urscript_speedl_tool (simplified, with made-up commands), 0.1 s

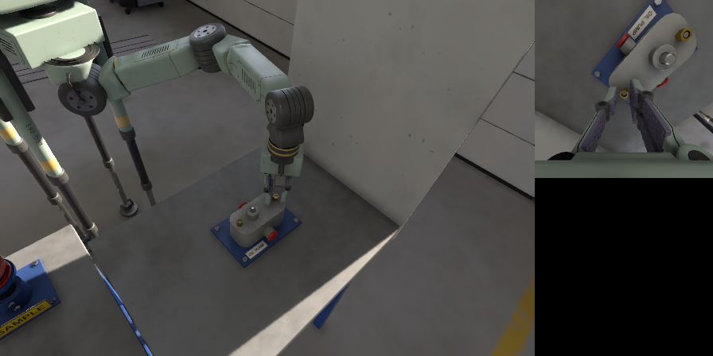R 61 572 466, 0 100 0, -100 0 9, 20. Base. Camera 1501, 5 74 67, 100 -7 0

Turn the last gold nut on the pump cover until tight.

speedl(in_tool([-0.007, -0.002, -0.003, 0.01, 0.01, -2.17]), a=5)
rq_move(213)
set_base([0.000, 0.000, 0.00])
